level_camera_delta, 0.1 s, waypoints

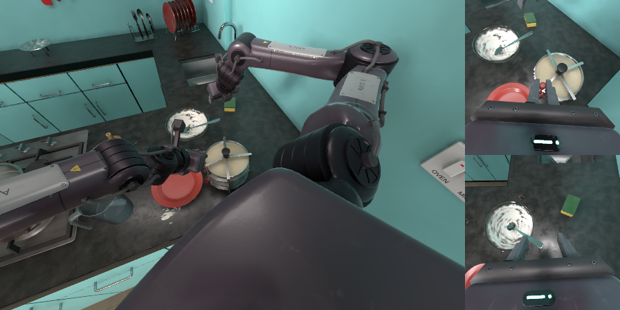R -57 459 615, -26 82 51, 89 0 46, 60. L -105 460 330, 26 71 65, 93 0 -36, 11. Base. Head -53 55. Camera 1550, 0 82 58, 100 0 0

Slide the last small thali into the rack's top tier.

R500500500500500500500 L500535499497499502489 B500500500 E502499
